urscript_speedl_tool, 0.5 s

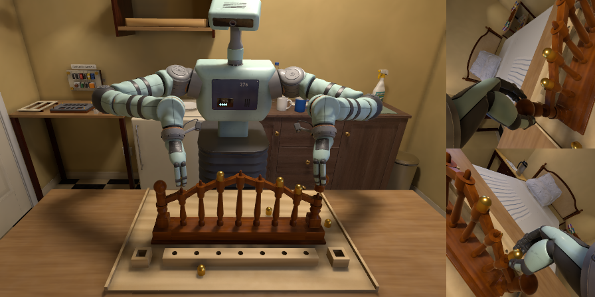R -115 405 650, 0 100 1, 18 1 -98, 14, tips 13 25 104, 20 52 105, 5 50 105. L 280 397 654, 19 98 -7, 33 0 94, 31, tips 13 -15 105, 20 -58 105, 5 -59 105. Base. Camera 611, 0 42 91, 100 -1 0

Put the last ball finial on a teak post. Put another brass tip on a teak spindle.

speedl(in_tool([-0.003, -0.001, 0.012, -0.01, -0.02, -0.02]), a=5) # right
rq_move(254) # right
set_thumb([0.000, 0.000, 0.000]) # right
set_index([0.000, 0.000, 0.000]) # right
set_middle([0.000, 0.000, 0.000]) # right
speedl(in_tool([0.003, -0.001, 0.012, 0.00, 0.00, 0.00]), a=5) # left
rq_move(204) # left
set_thumb([0.000, 0.000, 0.000]) # left
set_index([0.000, 0.000, 0.000]) # left
set_middle([0.000, 0.000, 0.000]) # left
set_base([0.000, 0.000, 0.000])
